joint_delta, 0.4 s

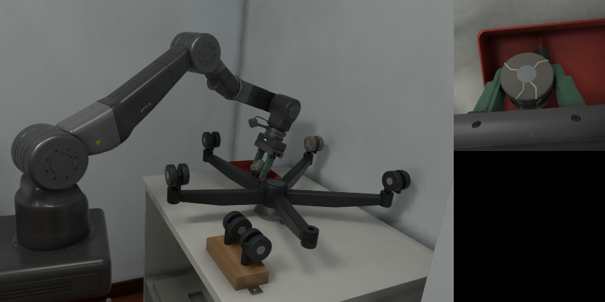R joints -24 67 40 7 92 21, 656 227 38, -33 -1 -94, -4 100 0, 51. Torso joints 410. Base. Camera 129 -817 451, 35 89 -29, 94 -35 7

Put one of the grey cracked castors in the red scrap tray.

R500504499500498500490 B500500500
